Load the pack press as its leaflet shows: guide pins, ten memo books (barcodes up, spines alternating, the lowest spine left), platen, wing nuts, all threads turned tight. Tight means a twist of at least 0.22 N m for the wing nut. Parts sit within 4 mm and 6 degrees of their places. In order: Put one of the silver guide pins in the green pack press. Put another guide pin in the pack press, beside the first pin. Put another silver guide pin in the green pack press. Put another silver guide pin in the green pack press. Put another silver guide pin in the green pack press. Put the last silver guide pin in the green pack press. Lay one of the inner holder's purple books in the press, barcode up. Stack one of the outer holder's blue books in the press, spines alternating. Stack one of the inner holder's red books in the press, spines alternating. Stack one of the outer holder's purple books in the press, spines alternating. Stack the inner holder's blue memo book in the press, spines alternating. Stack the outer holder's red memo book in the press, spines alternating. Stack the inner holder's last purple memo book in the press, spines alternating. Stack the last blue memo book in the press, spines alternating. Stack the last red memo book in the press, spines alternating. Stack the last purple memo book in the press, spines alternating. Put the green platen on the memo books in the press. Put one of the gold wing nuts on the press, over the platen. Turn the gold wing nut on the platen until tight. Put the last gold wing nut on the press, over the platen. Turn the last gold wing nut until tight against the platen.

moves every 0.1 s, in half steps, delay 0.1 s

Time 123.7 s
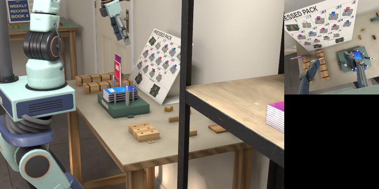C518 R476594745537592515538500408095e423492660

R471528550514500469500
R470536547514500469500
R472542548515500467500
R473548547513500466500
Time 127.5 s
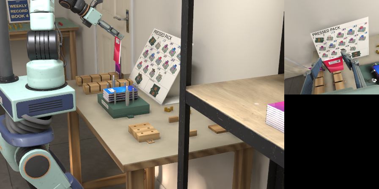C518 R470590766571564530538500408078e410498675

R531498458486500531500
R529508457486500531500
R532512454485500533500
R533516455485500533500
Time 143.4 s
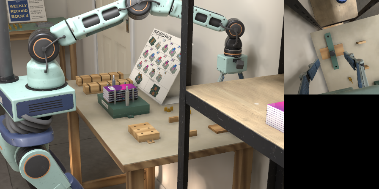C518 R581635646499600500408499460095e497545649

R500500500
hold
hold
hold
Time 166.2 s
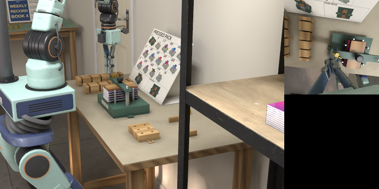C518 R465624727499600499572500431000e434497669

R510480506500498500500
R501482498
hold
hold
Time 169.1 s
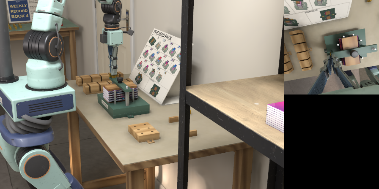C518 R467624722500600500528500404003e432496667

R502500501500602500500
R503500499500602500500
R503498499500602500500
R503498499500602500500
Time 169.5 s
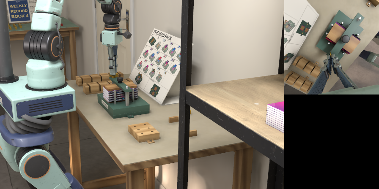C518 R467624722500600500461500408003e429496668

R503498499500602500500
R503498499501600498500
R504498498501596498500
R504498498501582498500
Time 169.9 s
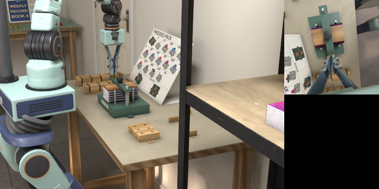C518 R467624722500600500408500460003e425497671

R504498498502562501500
R504498498502534501500
hold
R504498498501502498500
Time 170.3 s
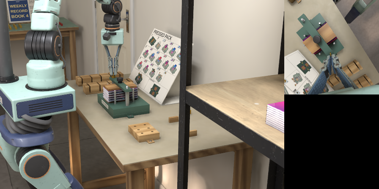C518 R467624722499600500400499497003e423497672

hold
hold
R504498498501542498500
R504498498501576498500
R504498498501556498500
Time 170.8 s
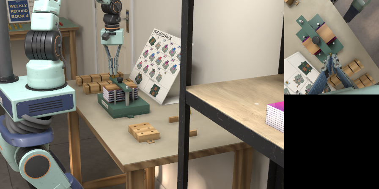C518 R467624722499600500400499510003e422497673

R504498498500522500500
hold
hold
R504498498501526498500
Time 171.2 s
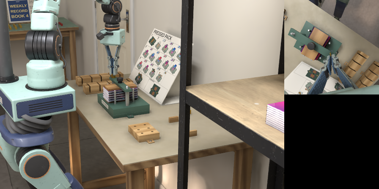C518 R467624722499600500406499534003e421498674

R504498498501546498500
R504498498501532498500
R504498498501514498500
hold
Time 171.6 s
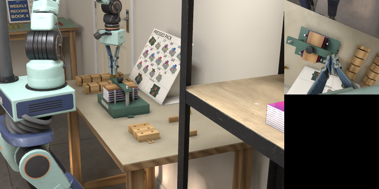C518 R467624722500600500415500552003e420498674

hold
R504498498500504500518
hold
hold
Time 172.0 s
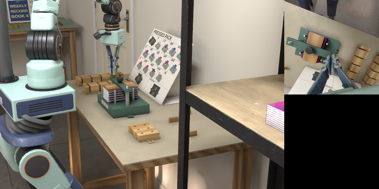C518 R467624722500600500415500553011e420498674

R498500499
R500494500
R504468498500496500500
R513446494500492500500
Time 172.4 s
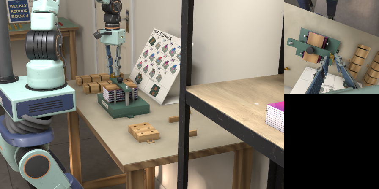C518 R467624722500600500416500554024e420498674

R543452478500478500500
R574474464500464500500
R589492459500458500500
R592498456498456499500
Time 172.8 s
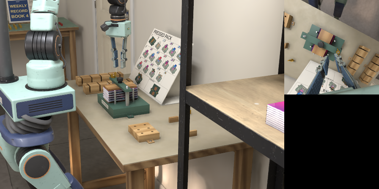C518 R479614716500600501407500536024e425496668

R590500457498456499500
R592502456498456499500
R592502456498458499500
R591502455498460499500
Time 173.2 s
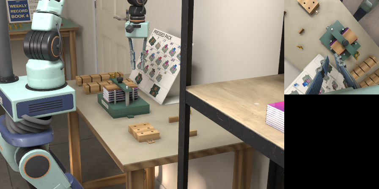C518 R499614707499600500400499503024e436499670

R591504455500462500500
R592504456500466500500
R591506458501468498500
R590508457499470497500
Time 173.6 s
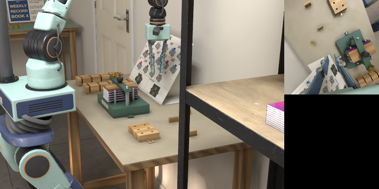C518 R520615697499600500403499476024e449504670

R590512457499468497500
R586522460500468500500
R577544463500466500500
R561566471501466498500
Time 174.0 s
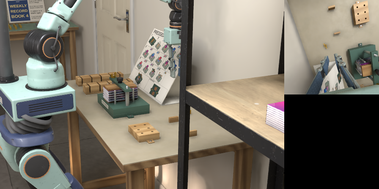C518 R537618689499600500411499455024e461510670

R538584483499470497500
R517594491499474497500
R504582498501480498500e525534512
R500564500501486498500e517526510
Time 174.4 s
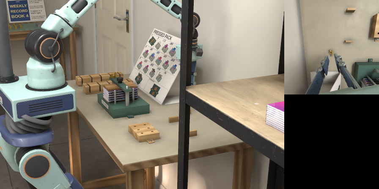C518 R546637684499600500424499435024e474522670

R499536502
R498512499
hold
hold
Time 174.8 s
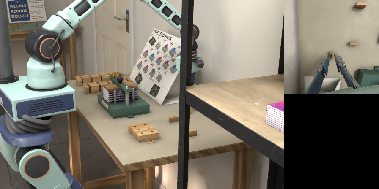C518 R546644684500600500427500431024e475524671

R500524507
R501548510
R500544507
R499526502
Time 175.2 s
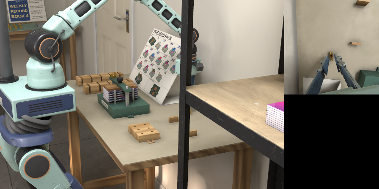C518 R546649686500600500427500431024e477527672

R498510499
hold
hold
R500500500
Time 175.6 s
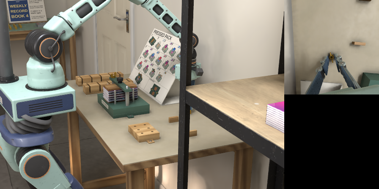C518 R546652686500600500427500431024e478529673

R500500500500500500476
hold
hold
hold
hold
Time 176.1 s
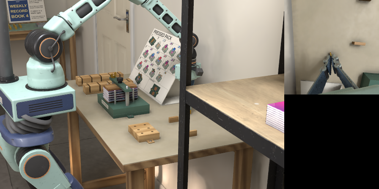C518 R546653686500600500427500431003e478529673

hold
R500494500
R500466500500496500500
R500434500500490500500
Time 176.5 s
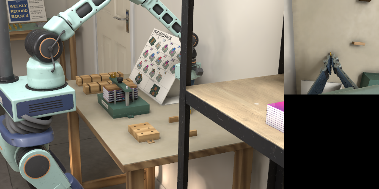C518 R546651686500600500427500431003e478528673

R500408500500470500500
R499400502499450502500
R496400500499442502500
R488402500499436502500
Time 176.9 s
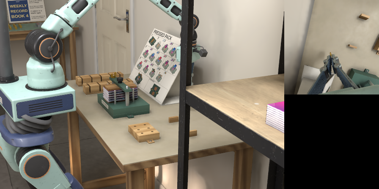C518 R546631686500600500449500414003e472519668

R470418499499434502500
R451436497499434502500
R429460496499436502500
R412478496499436502500
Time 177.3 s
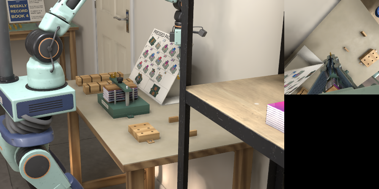C518 R535614685500600500502500400003e461505659

R404492495499436502500
R402496494499438502500
R411498495499438502500
R426500496499436502500
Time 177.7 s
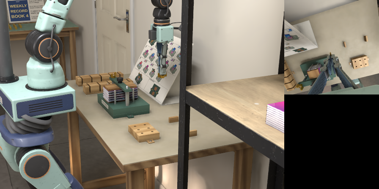C518 R517613684501600500543500410003e450498653

R439500497499434502500
R443500495499434502500
R445500496499434502500
R444500497499436502500
